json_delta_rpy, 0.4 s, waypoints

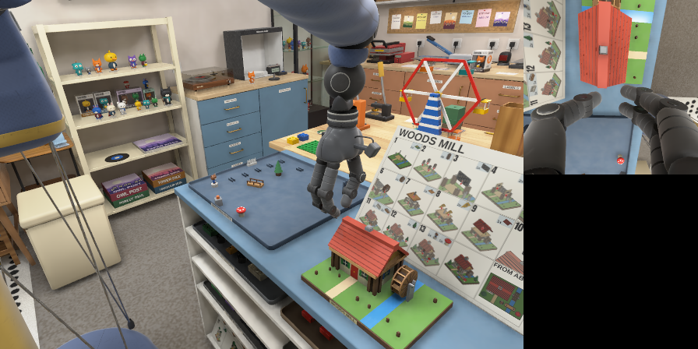R 509 -704 166, -4 -1 -100, -98 18 4, 28, tips 0 -26 176, 15 24 178, -15 24 178. Camera -47 -1036 544, 63 64 -43, 69 -72 -7

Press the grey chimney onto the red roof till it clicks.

{"arm": {"position": {"x": -2.3, "y": 147.0, "z": -3.6}, "rotation": {"roll": 0.5, "pitch": -0.4, "yaw": 1.0}, "thumb": {"thumb_x": 0.0, "thumb_y": 0.1, "thumb_z": 0.0}, "index": {"index_x": 0.0, "index_y": 0.1, "index_z": -0.1}, "middle": {"middle_x": 0.0, "middle_y": 0.1, "middle_z": -0.1}}}
